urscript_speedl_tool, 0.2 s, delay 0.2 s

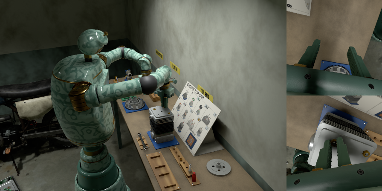R 82 768 1385, 0 100 0, 77 0 -64, 12. L -8 769 1581, 7 98 -20, -97 1 -26, 56. Base. Camera 976, -3 45 89, 100 6 0

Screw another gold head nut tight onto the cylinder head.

speedl(in_tool([0.000, 0.000, 0.000, 0.00, 0.03, 2.21]), a=5) # right
rq_move(238) # right
speedl(in_tool([0.000, 0.000, 0.000, 0.00, 0.00, 0.00]), a=5) # left
rq_move(126) # left
set_base([0.000, 0.000, 0.00])
